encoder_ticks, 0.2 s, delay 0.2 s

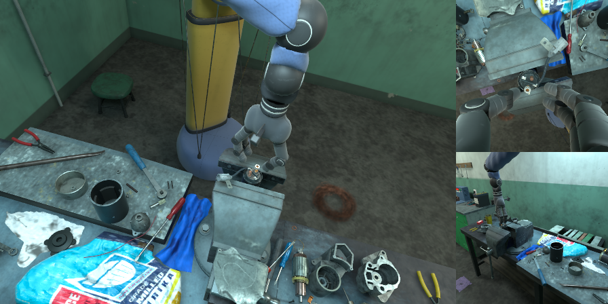R joints 104 50 -120 93 -69 7 -72, 801 -423 304, 1 1 -100, -90 -43 -1, 43, tips 0 -33 177, 15 33 178, -15 32 178. Torso joints 907. Camera 1108 -788 861, -49 42 -76, 51 85 13
3228,2612,680,3112,1260,2131,1224,43,0,-33,177,15,33,178,-15,32,178,907

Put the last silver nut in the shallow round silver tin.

3214,2613,709,3103,1241,2125,1398,23,0,-21,176,15,21,177,-15,21,178,907
